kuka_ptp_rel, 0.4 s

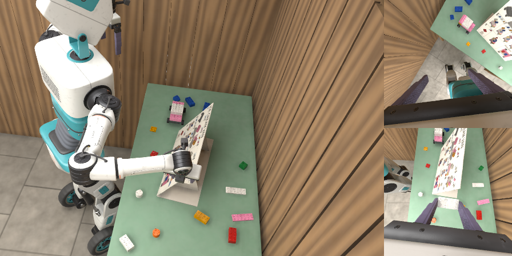R joints 77 136 -77 109 -58 81 -68, 188 -553 1033, 31 25 -92, 65 -76 1, 63. L joints 112 35 -60 119 -51 115 -82, 272 137 1195, 0 0 -100, 0 -100 0, 128. Torso joints 386. Base. Camera -368 -1122 2182, 48 48 -74, 79 -61 11

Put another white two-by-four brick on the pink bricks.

R: PTP_REL {A1 -4.18, A2 -4.55, A3 14.27, A4 9.52, A5 3.15, A6 0.36, A7 17.25}
R: GRIP(52.6)
L: PTP_REL {A1 0.00, A2 -0.06, A3 -0.03, A4 0.06, A5 -0.01, A6 -0.06, A7 0.08}
